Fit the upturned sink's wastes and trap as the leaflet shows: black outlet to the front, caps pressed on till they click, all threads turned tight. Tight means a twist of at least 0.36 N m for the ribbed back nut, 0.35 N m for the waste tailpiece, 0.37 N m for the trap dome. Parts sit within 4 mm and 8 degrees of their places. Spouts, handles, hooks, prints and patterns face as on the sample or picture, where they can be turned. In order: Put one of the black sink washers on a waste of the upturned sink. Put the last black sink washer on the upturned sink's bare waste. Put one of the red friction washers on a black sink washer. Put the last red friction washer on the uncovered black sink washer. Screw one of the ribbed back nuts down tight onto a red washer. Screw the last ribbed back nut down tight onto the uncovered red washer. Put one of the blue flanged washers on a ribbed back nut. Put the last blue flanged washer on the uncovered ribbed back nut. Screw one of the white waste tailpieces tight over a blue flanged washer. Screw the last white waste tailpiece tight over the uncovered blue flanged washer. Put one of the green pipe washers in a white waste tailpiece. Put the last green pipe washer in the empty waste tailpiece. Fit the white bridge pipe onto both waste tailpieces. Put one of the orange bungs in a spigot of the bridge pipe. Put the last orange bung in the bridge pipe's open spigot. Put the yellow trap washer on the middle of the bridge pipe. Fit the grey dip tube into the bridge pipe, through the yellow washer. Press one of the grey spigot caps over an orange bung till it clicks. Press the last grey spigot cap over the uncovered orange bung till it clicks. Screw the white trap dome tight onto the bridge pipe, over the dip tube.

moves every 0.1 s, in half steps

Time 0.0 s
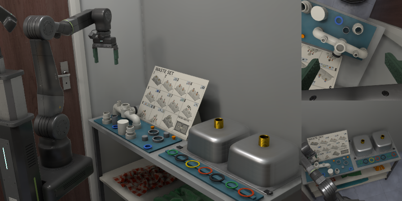C520 R438614722500600500412500547110e382556648

hold
R500496500
R500488500e500488500
R498476499e500474500
R498464499e500464500
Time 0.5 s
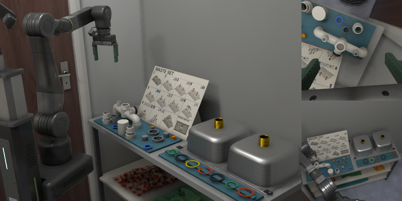C520 R438610722500600500412500547110e382553648

R500456500e500460500
R500448500e500458500
R498452499e500458500
R498456499e500460500
R501462498e500460500
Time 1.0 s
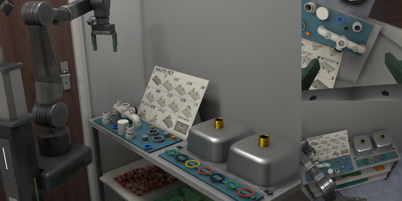C520 R438597722500600500412500547110e382542648

R501462498e500460500
R500460500e500460500
R500458500e500460500
R498460499e500460500
R498460499e500460500
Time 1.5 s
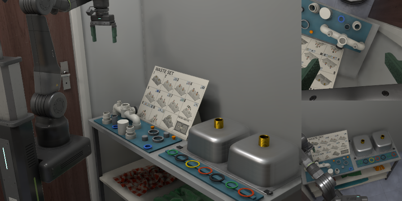C520 R438586722500600500412500547110e382531648

R500460500e500460500
R500460500e500460500
R500462500e500460500
R498462499e500460500
R498460499e500460500
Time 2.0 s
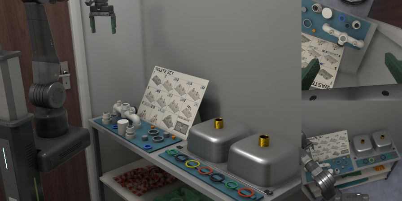C520 R438575722500600500412500547110e382519648

R500464500e500460500
R500476500e500462500
R501488498e500478500
hold
hold
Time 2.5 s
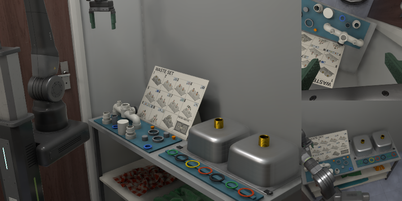C520 R438571722500600500412500547110e382512648

R498498499
hold
hold
B498497502
B493490507
B486480513
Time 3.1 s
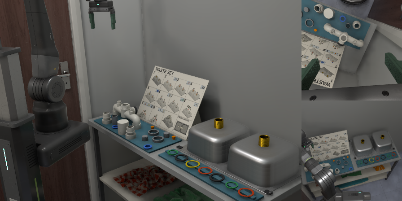C520 R438571720500600500411500546110e383512646

B479470518
B474462524
B470456528
B467452531
B465449533
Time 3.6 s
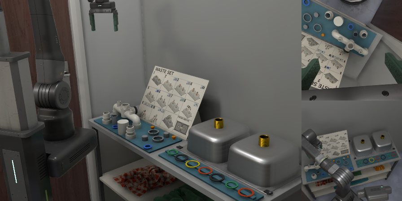C520 R442571701500600500407500537110e394512624

B465448533
B466449532
B469453530
B472459527
B476466522
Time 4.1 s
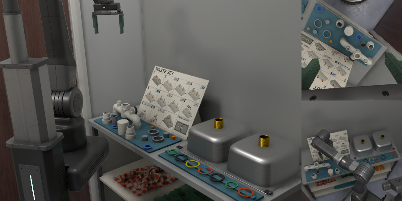C520 R450571681500600500403500525110e411512598

B482474517
B489483511
B495493505
hold
hold
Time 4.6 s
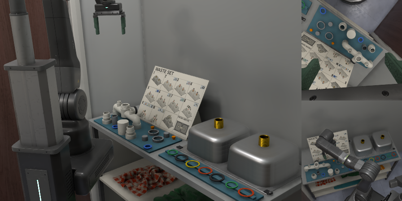C520 R451571676500600500403500523110e417512591

hold
hold
R514518485500496500500
R529538469500490500460
R547558453500484500460
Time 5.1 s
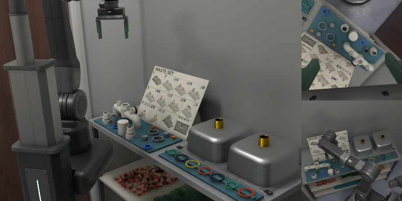C520 R456577672500600500402500518110e417512589

R558574441500480500460
R566584435500476500500
R567586433501474498500
R567586433500474497480
R567588433498474499500
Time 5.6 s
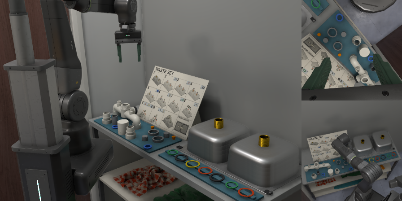C520 R474600654499600500400499494070e416512588

R569588434498474499500
R569586434500474497500
R567588433500472497500
R567588433498472499500
R567588433498474499500
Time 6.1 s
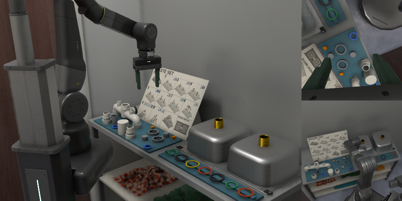C520 R493625636499600500405499469069e426513597

R569586434501474498500
R569586434501474498500
R569588434500474497500
R566586435498476499500
R561578438498478499500
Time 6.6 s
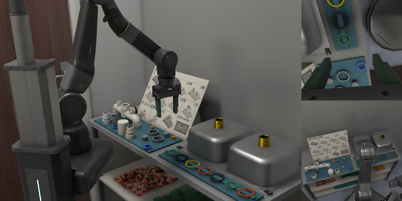C520 R512649617499600501415499447069e450519606

R548560454500484497500
R532540469500490497500
R514520485498494499500
R505506496498498499500
R500498500
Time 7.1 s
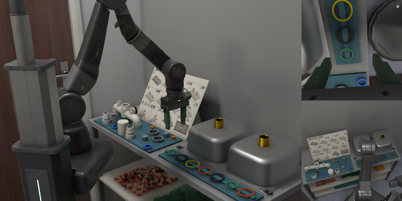C520 R518657611500600500419500441069e463524607

hold
hold
R499500502
hold
R498498503
hold
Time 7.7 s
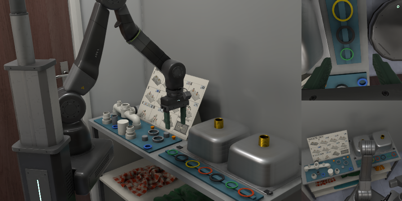C520 R518657612500600500419500441069e462524607

hold
hold
R501518498
R506540499
R511562499
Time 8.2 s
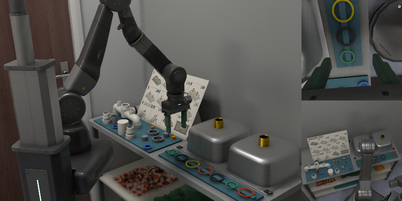C520 R519663612500600500419500441069e466526608

R514578498
R514586498
R513582500
R510562500
R506538499
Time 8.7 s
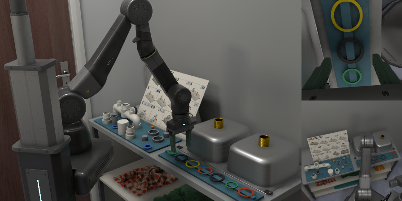C520 R523684612500600500419500441069e484540614

R501516498
R498504499
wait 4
R498498499
hold
R498498499
hold
hold
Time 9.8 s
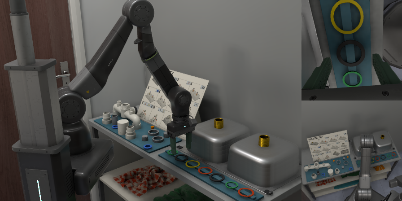C520 R523685611500600500419500441069e486541615

R499516502
R500534503
R500538503
R497532500
R497520500
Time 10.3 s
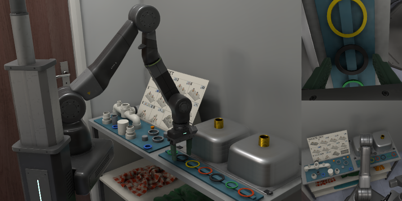C520 R523693612500600500419500441069e491547617

hold
hold
R498498499500500500479
hold
hold
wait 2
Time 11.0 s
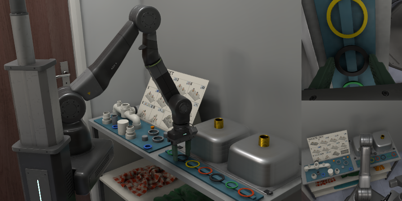C520 R523694612500600500419500441056e492548617

hold
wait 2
R497476500
R500448500
R508418506
R519398512
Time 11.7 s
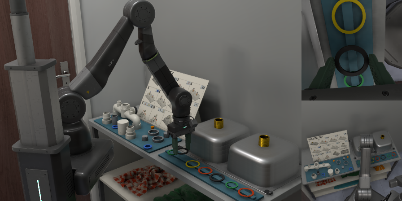C520 R524683612500600500419500441056e485541615

R536394523
R554402532
R574424545
R588444553
R597464558
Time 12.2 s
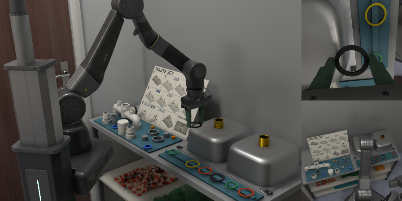C520 R541659622499600500419499441056e477535614

R600480560
R594490558
R582496548
R554508532
R526518515
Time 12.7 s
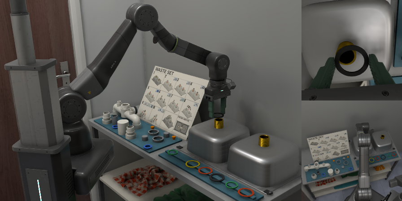C520 R565658636499600500419499441056e489547621

R508512506
R500504500
hold
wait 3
R497498500
R498502503
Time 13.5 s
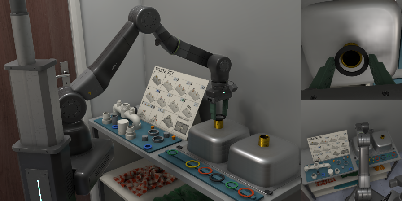C520 R566659637500600500419500441056e491549622

R498504503
R497508500
R498508499
R498510499
R497510498
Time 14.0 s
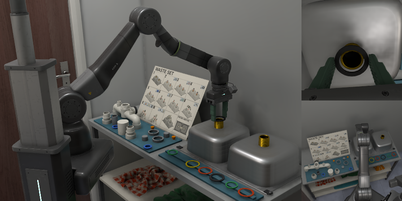C520 R566662638500600500419500441056e492550622

R497510498
R498508499
R498510499
R498510499
R497508500
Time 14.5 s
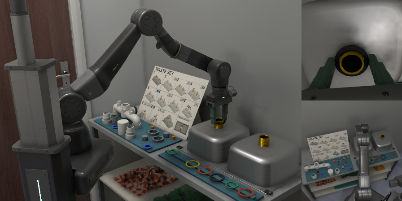C520 R566665638500600500419500441056e493552623

R497508500
R497510498
R497510498
R498508499
R498508499
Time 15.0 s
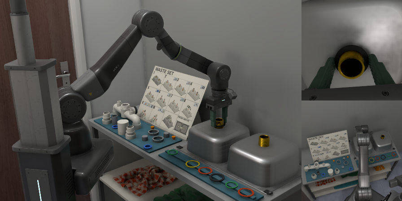C520 R566668638500600500419500441056e494553623

R498510499
R498510499
hold
hold
hold
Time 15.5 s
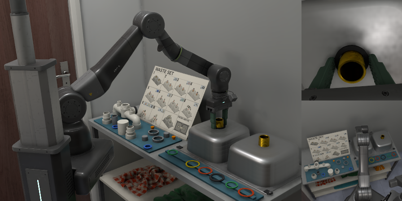C520 R566670638500600500419500441056e495554624

hold
R497498500500500500512
hold
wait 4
R498496499
R498480499
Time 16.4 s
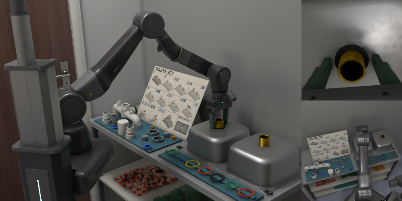C520 R566670638500600500419500441068e495554624

R497462498
R496450495
R495446486
R492458455
R483474421500500500503
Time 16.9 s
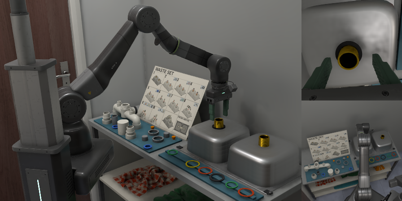C520 R565659633500600500419500441068e490547619

R480490396
R477502386
R477512380
R477516380500498500500
R477522383
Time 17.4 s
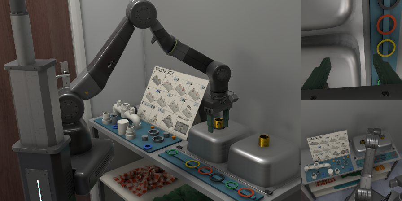C520 R560660602500600501419500441071e489541604

R477532386
R478546392498500499500
R478558399
R483572418
R487584439
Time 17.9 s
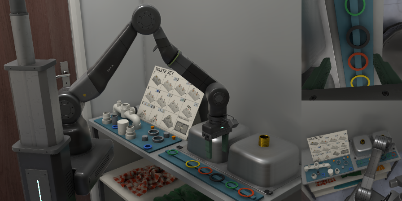C520 R554674573500600500420500441071e495546589

R493572467
R495552486
R497526498
hold
R499498502
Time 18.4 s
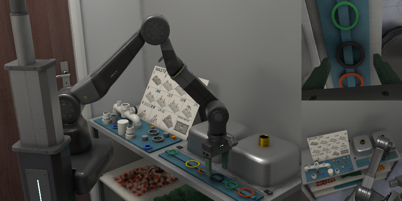C520 R553687569500600500420500441071e501553586

hold
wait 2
R500508503
R502518504
R500526503
R499530502
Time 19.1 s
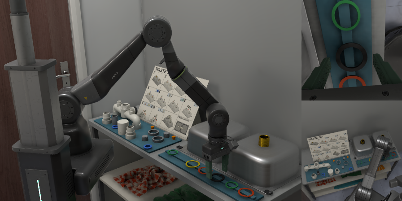C520 R554691569500600500420500441071e503556587

R499520502
R499508502500500500477
hold
hold
hold
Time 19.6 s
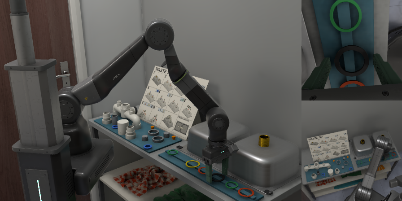C520 R554694569500600500420500441063e505558587

hold
hold
R500494500
R500474500
R502448501
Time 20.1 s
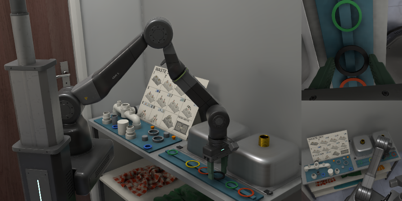C520 R554690569500600500420500441057e504556587

R508418506
R521396512
R541394519
R563404526
R586424536
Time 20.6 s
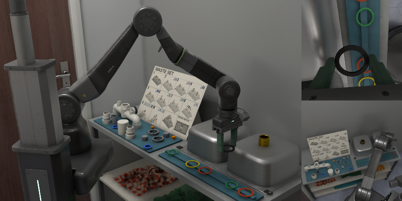C520 R566663574500600500420500441057e495546589

R600448545
R607468548
R608480546
R604490546
R590498540
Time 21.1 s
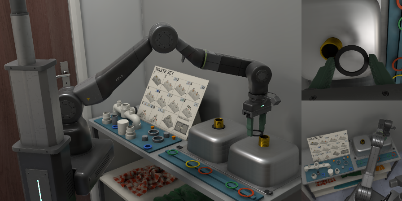C520 R595657587499600500420499441057e508563596

R560510527
R532518515
R512512504
hold
hold
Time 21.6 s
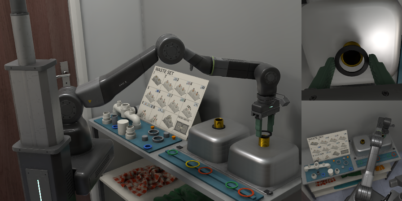C520 R602660590500600500420500441057e513574598

hold
hold
R498500499
R498504499
R498506499
R497508500
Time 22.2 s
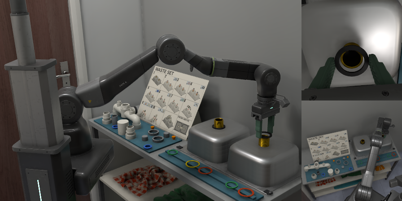C520 R602661589500600500420500441057e514574598

R497510500
R497510500
R498510499
R498508499
R497508500
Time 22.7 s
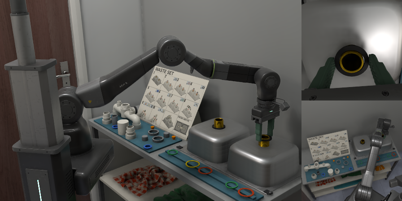C520 R602664589500600500420500441057e514575598

R497510500
R497510500
R497510500
R497510500
R498510499
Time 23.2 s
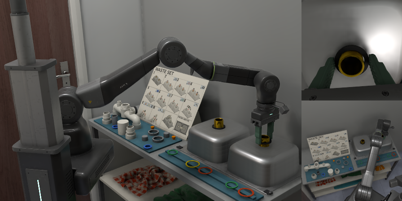C520 R602667590500600500420500441057e515577598

R498508499
R497508500
R497510500
R499510502
R500506500
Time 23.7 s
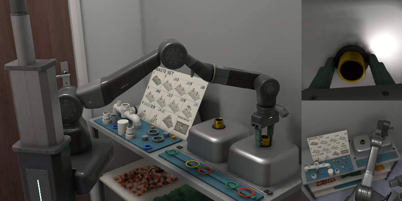C520 R602670590500600500420500441057e516578598

R498502499
hold
R497498500
hold
R497498500500500500512
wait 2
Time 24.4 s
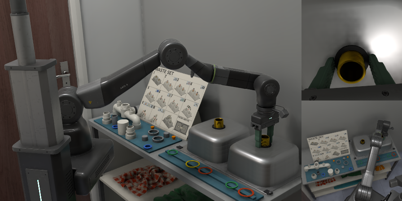C520 R602671589500600500420500441058e516578598

hold
R500490500
R500472500
R496456499
R494446495
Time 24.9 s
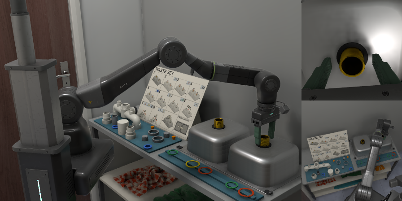C520 R602665589500600500420500441069e515576598

R486450482
R472464455
R455482427
R446500407
R440516398
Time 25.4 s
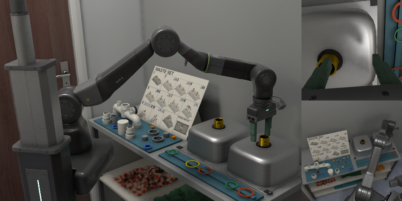C520 R594658574500600500420500441069e509564590

R437528398
R439538402
R444552409
R453568420
R464586442500498500500
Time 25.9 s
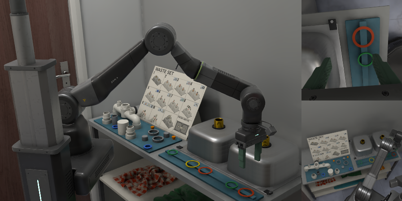C520 R578671548500600500420500441069e506561575

R475588463
R486568482
R494542495
R498518499
hold
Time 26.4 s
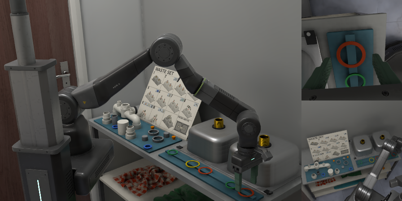C520 R575688542500600501420500440069e510569571

hold
hold
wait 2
R498498503
R499498504
hold
